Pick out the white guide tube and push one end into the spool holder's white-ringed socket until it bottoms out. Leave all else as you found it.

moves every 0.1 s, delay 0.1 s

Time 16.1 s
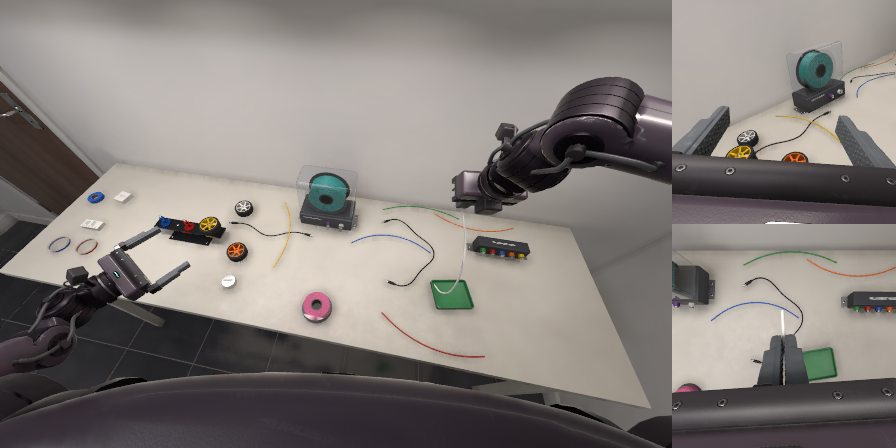C554 R572607340505590543599500489003e624534260 L401633332567507574569529434110e371565232

B500500500
hold
hold
hold
hold
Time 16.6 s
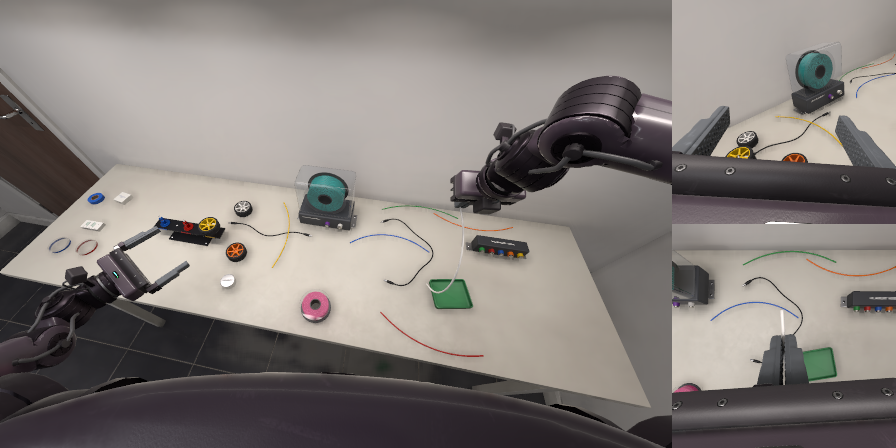C554 R571607340505590543599500489003e622534261 L400633332567507574569529434110e370565233

hold
hold
hold
hold
hold
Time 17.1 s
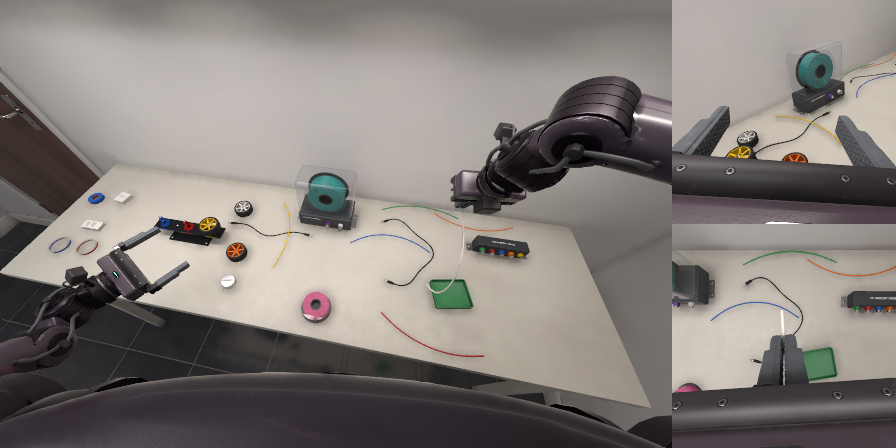C554 R571607340505590543599500489003e622534261 L400633332567507574569529434110e370565233

hold
hold
hold
hold
hold
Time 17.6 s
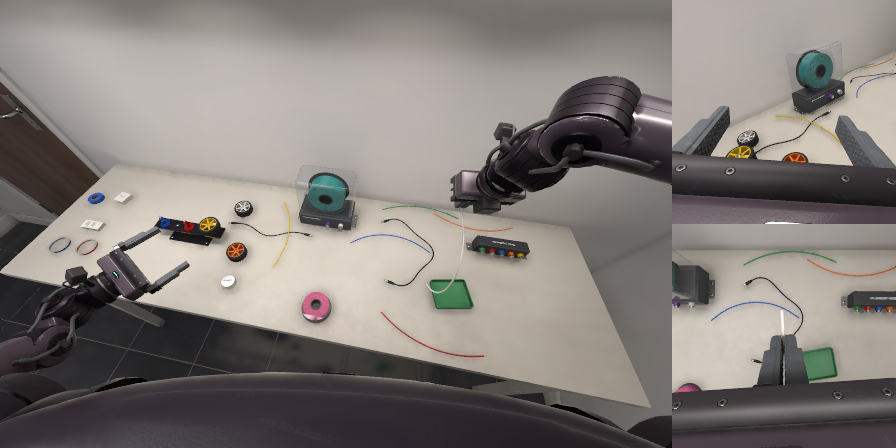C554 R571607340505590543599500489003e622534261 L400633332567507574569529434110e370565233

hold
hold
hold
R496504501
R491510504
R485518508
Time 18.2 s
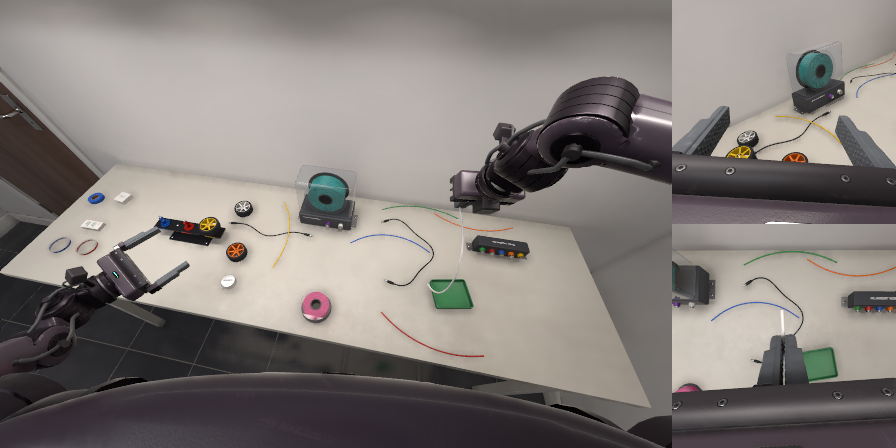C554 R569608341505590543599500489003e620534264 L400633332567507574569529434110e370565233

R479522511
R476523511501500500500
R473522510
R466519509
R458516509e467502535
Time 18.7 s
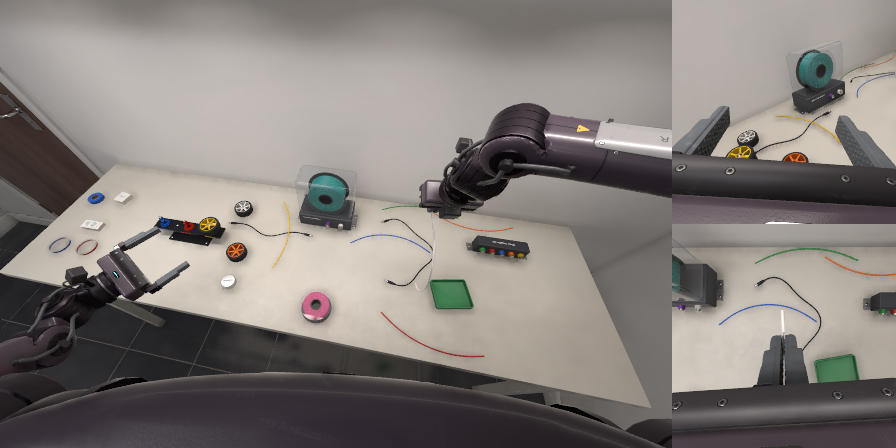C554 R558619347505590544599500489003e613535276 L400633332567507574569529434110e370565232

R453516509e460502536
R452519509e459506533
R455523508e459511529
R458526508e459515525
R460530507e458520522
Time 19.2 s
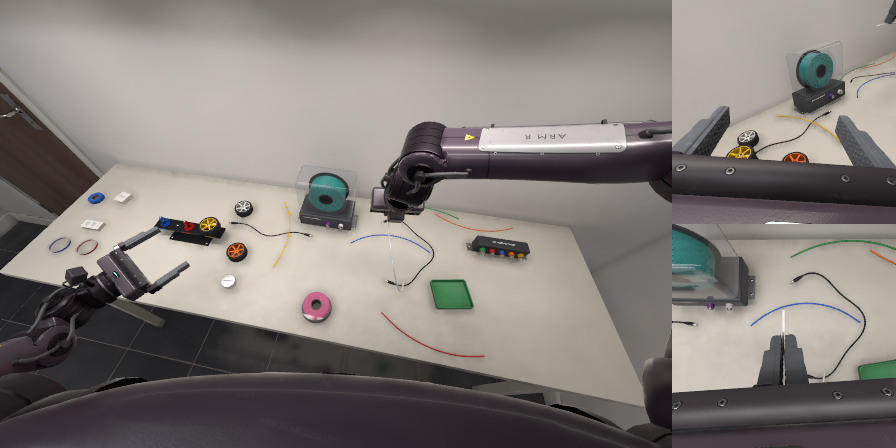C554 R531632353505590544599500489003e588540297 L400633332567507574569529434110e370565232

R462534507e459524518
R466538506e461527514
R470541505e463528510
R475543504e466530506
R479543503e469529503
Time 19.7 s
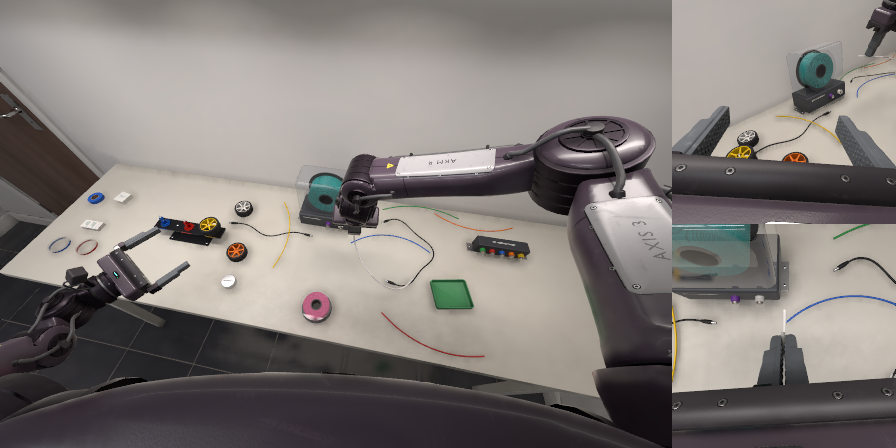C554 R512653358505590544599500489003e568554304 L400633332567507574569529434110e370565232

R483543503
R487542503
R491536504
R495527506
R500515509
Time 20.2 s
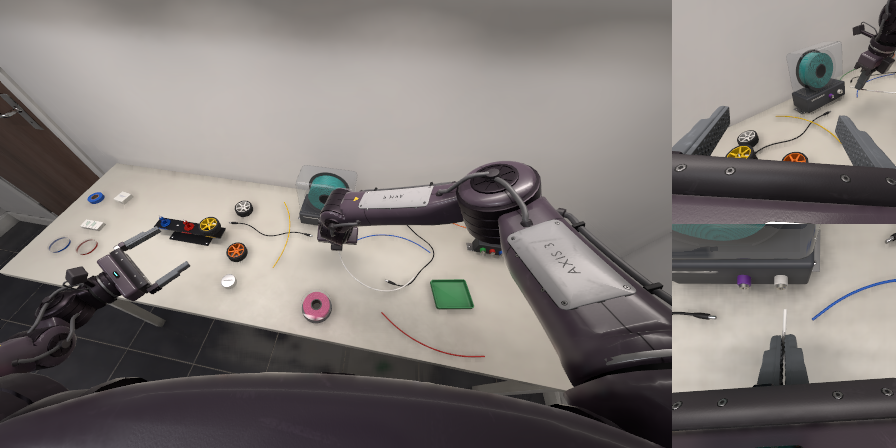C554 R504673360505590544599500489003e556567304 L400633332567507574569529434110e370565232

R502505509
R503500506
hold
hold
hold
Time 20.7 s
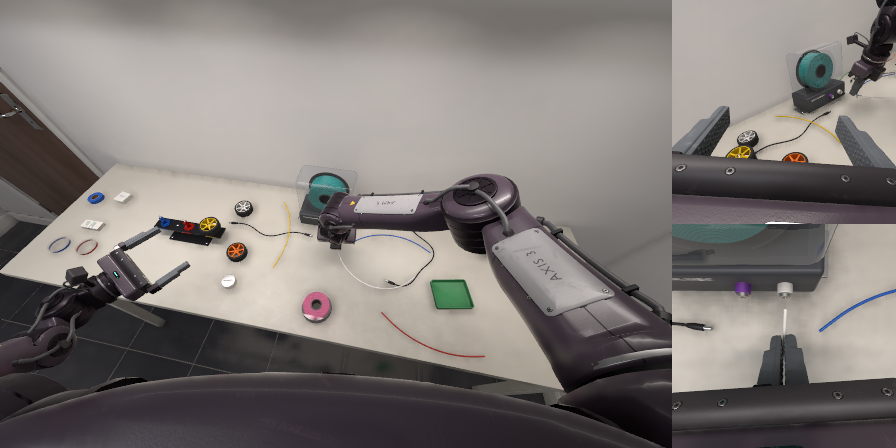C554 R503677364505590544599500489003e553570303 L400633332567507574569529434110e370565232

hold
R502502502500499500500
R502504505
R502503505500499501500
R502500504
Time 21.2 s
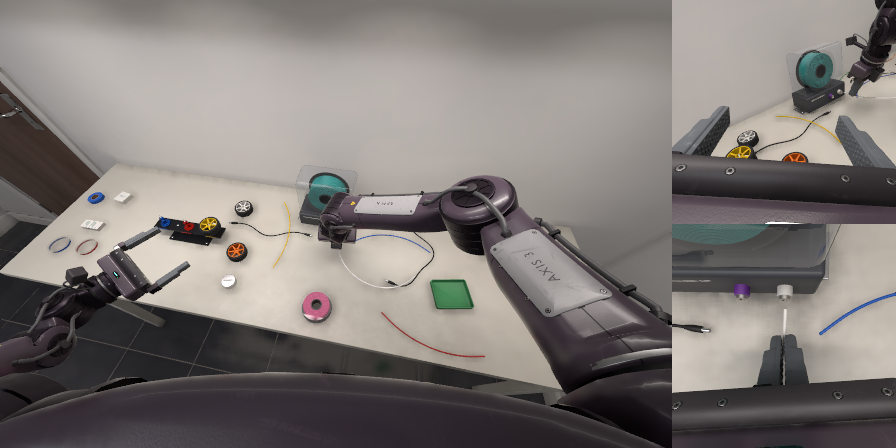C554 R504679366504590544600500490003e553571303 L400633332567507574569529434110e370565232

R502499504
R501499503
R500498501
R500498500
R502499500
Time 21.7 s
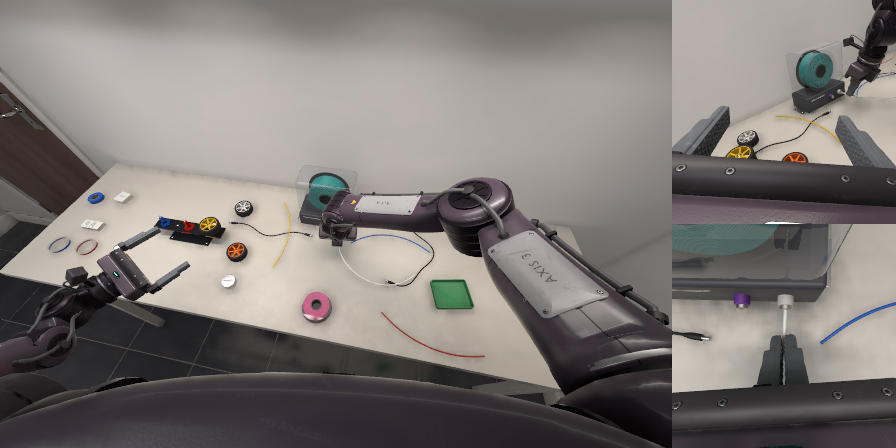C554 R504679368504590544600501491003e552571303 L400633332567507574569529434110e370565232

R503500500
hold
R501499501
R502499503
R502499505
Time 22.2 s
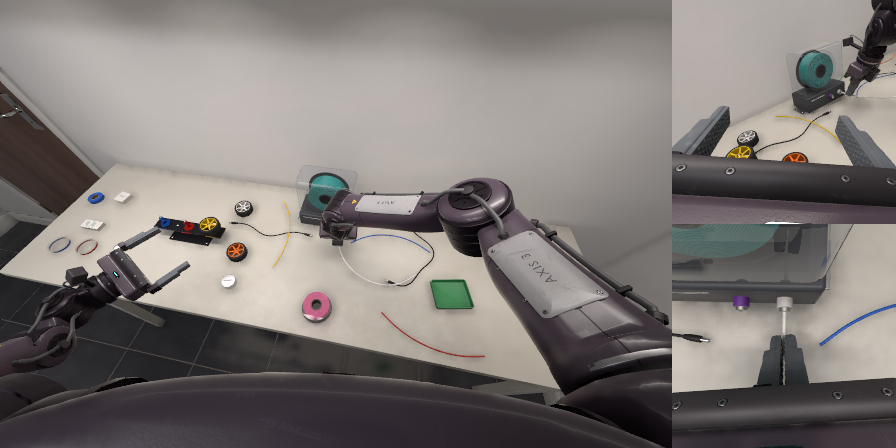C554 R504679369503590544600501491003e552572303 L400633332567507574569529434110e370565232

R502499504
hold
hold
hold
hold
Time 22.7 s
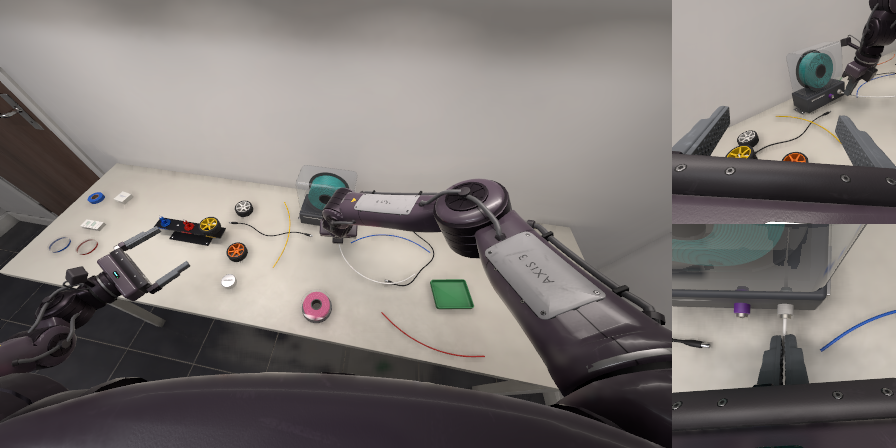C554 R505679370503590544600501491003e551572302 L400633332567507574569529434110e370565233

hold
R502499502
R502499505
R502499507
R503499508
